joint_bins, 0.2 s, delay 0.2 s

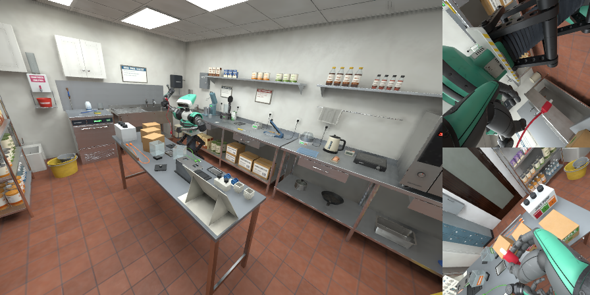R joints 143 68 -59 125 -66 89 -35, 296 -116 1386, 35 88 -33, 75 -47 -46, 16, tips 15 29 124, 24 61 125, 5 59 125, -10 43 56, -22 42 51. L joints 97 70 -113 137 -26 49 -14, 232 6 980, 11 -98 -16, 96 7 27, 36, tips 15 -21 125, 24 -72 125, 7 -72 125, -10 -40 66, -22 -39 60. Torso joints 244. Base. Camera 1372 1922 1679, -68 -62 -38, -70 71 9

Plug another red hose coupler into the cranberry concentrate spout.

128 128 128 129 128 128 128 2 128 128 128 128 128 128 128 128 128 128 128 128 128 128 128 95 109 133 117 152 103 102 94 128 128 128 128 128 128 128 128 128 128 128 128 128 128 128 129 128 128 128
